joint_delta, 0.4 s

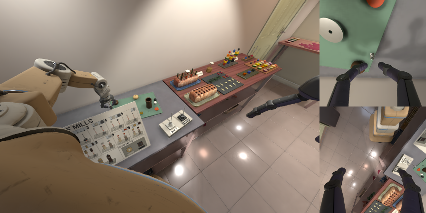R joints 135 15 -109 92 -84 43 72, 375 -165 438, 0 0 -100, 0 100 0, 126, tips 0 -74 146, 0 74 147. L joints 77 62 -121 62 -42 -9 74, 373 660 61, 15 34 -93, -92 40 0, 24, tips 0 21 146, 0 -20 147. Torso joints 671. Base. Head 30 48. Camera 84 42 678, 58 33 -75, 50 -87 0

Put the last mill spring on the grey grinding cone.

L451467504442535523502499t500499500i500500500 B500500500
